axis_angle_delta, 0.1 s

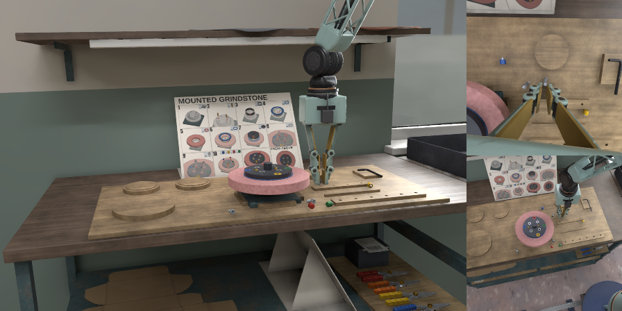R 659 322 38, 0 0 -100, -14 -99 0, 12. Base. Camera -508 852 381, 95 -21 -21, -23 -97 -3

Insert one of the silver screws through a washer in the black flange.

position: -0.4 0.3 0.6; rotation: 0.70 0.55 -0.46 1.6; gripper: 0.0
base: 0.0 0.0 0.0
